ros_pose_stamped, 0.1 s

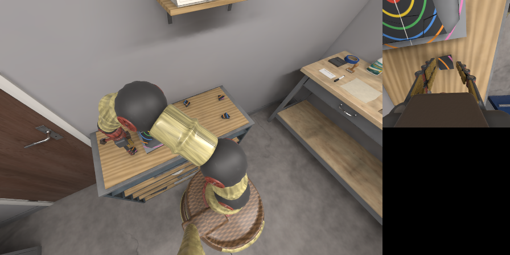R 502 351 60, 1 0 -100, -100 1 -1, 58. Base. Camera 38 167 869, 46 -23 -86, -44 -90 1
pose: {position: {x: 0.5018, y: 0.3512, z: 0.0596}, orientation: {x: -0.702, y: 0.712, z: -0.004, w: 0.001}}
gripper: {position: 0.0575}
base: {forward: 0.0000, left: 0.0000, turn_left: 0.000}

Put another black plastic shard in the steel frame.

pose: {position: {x: 0.5020, y: 0.3507, z: 0.0529}, orientation: {x: -0.697, y: 0.717, z: 0.000, w: -0.001}}
